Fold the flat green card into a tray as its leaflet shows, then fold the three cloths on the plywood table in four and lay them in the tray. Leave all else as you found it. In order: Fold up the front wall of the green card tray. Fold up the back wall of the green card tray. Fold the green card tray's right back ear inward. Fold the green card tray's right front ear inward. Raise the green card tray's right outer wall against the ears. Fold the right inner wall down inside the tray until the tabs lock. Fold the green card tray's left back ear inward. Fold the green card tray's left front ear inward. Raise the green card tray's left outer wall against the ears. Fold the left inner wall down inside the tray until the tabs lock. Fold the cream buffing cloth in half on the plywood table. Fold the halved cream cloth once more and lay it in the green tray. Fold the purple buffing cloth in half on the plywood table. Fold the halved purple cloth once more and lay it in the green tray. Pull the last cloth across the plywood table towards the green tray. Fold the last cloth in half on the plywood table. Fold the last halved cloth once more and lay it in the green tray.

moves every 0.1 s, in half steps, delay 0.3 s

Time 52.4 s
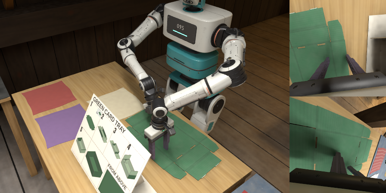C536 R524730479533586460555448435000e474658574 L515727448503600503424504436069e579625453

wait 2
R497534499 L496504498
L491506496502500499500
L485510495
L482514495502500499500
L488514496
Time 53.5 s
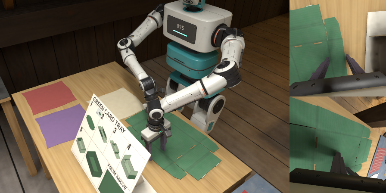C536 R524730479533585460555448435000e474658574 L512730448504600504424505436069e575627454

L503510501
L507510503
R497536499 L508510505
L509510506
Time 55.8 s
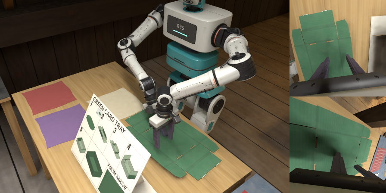C536 R524730479533585460555448435000e474658574 L520717455503600503424505436069e586618451

hold
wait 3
L495506489504500495540
L492510484508500490540
L487518480512500485540
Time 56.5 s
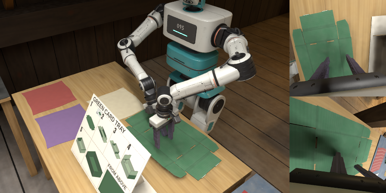C536 R524730479533585460555448435000e474658574 L520717455504600503424505436069e585618452

L487524480514500484540
L489530486512500485538
L492534491510500489500
L497532495
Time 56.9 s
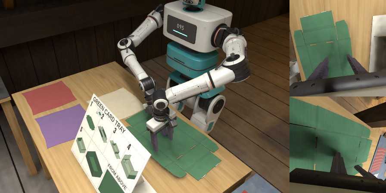C536 R524730479533585460555448435000e474658574 L518720452514598512425518437109e576623453

L502524499
L506514501
L508508502500500500500
L508504502
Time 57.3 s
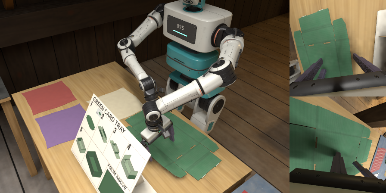C536 R524730479533585460555448435000e474658574 L517726451519597516426524438128e571628455

L508504505
L505498504
L504492502
L507486503
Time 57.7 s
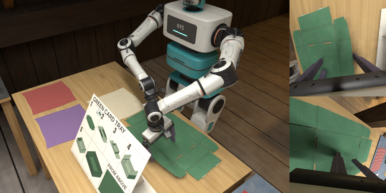C536 R524730479533585460555448435000e474658574 L519726453518597515426524438128e573627455

L508480505
L511478507
L514476510
L517476513
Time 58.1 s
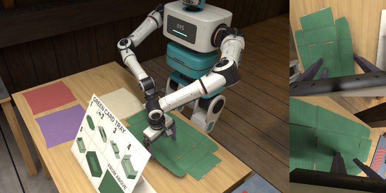C536 R524730479533585460555448435000e474658574 L520724453518597515426523437128e575625454

L521478515
L526488519
L528498522
L532504525
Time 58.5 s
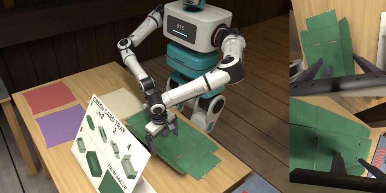C536 R524730479533585460555448435000e474658574 L523718456518597515426523437128e579621453

L532506525
L531508523e515492498
L529508520
L529506520
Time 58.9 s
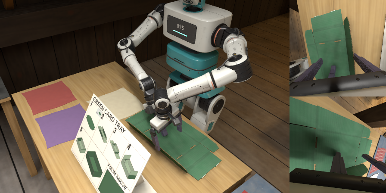C536 R524730479533585460555448435000e474658574 L528716460517598514426522437128e585619451

L525506517
L515506509
hold
hold
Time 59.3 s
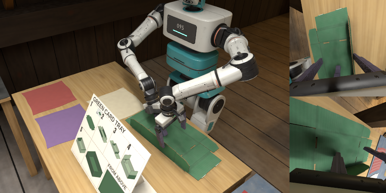C536 R524730479533585460555448435000e474658574 L533716464517598514425522437128e589618451

L506504501
hold
hold
L498502494
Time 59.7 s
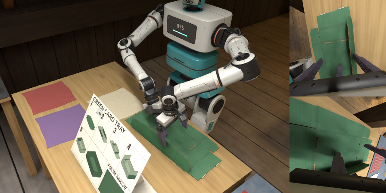C536 R524730479533585460555448435000e474658574 L533717465517597515425523437128e589618451

L489500486
L480498480
L478496476
L476492477
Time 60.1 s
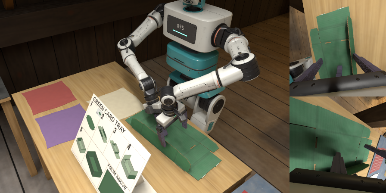C536 R524730479533585460555448435000e474658574 L532716464517597515425523437128e588618451

L478490481
L487494487
hold
hold
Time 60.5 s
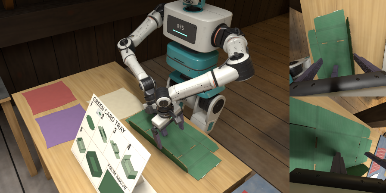C536 R524730479533585460555448435000e474658574 L527714460519597516426524438128e583618452

hold
L507506503
L514506510
L522506517
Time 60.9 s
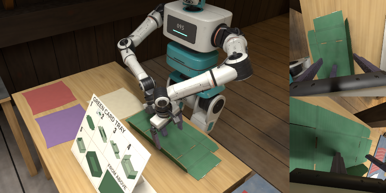C536 R524730479533585460555448435000e474658574 L527714459519597516426524438128e583618452

L526506519
L529508520
L529512520
L525516517
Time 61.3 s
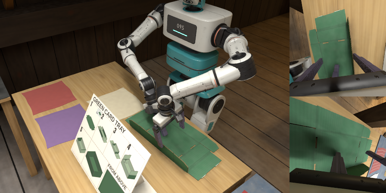C536 R524730479533585460555448435000e474658574 L531714463518597515426523437128e587618451

L523518514
L519520512
L514520508
L509516504
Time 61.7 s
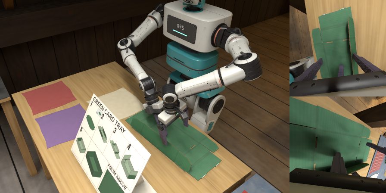C536 R524730479533585460555448435000e474658574 L536716467517597515425523437128e591618451

hold
hold
hold
hold
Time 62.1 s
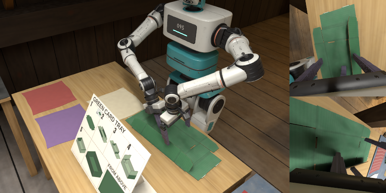C536 R524730479533585460555448435000e474658574 L537717468517597515425523437128e592618450

L497500492
L490494488
L480490480
L475488476
L471488473
L469490470
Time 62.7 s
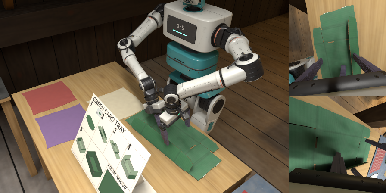C536 R524730479533585460555448435000e474658574 L536716467518597515426523438128e591618451

L467494471
L471494473
L481484481
L492476491e495482503
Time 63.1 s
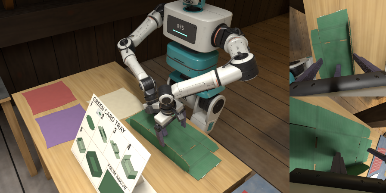C536 R524730479533585460555448435000e474658574 L530713461518597516426524437128e585618452

L497484495
hold
hold
hold
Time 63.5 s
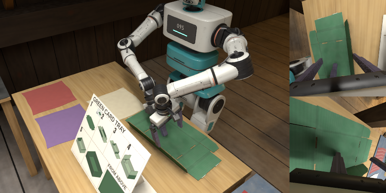C536 R524730479533585460555448435000e474658574 L526709459518597516426524438128e583616452

L492512491
L487522487
L492530491
L502530499
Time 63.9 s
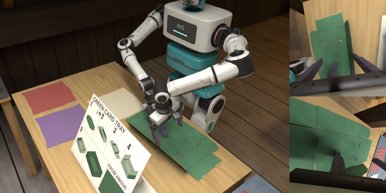C536 R524730479533585460555448435000e474658574 L526709458518597516426524438128e583616452

L513520509
L521508515
L527502521
L531504523
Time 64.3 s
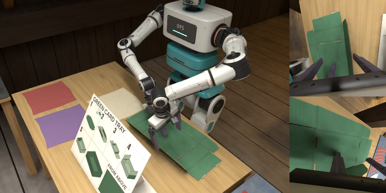C536 R524730479533585460555448435000e474658574 L526714458519597516426524438128e582618452

L531508523
L531512523
L530520521
L526524519
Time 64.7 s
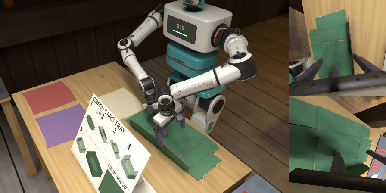C536 R524730479533585460555448435000e474658574 L531714463518597515426523437128e588617451

L521528515
L519530512
L515532509e503522498
L515536509e501532497
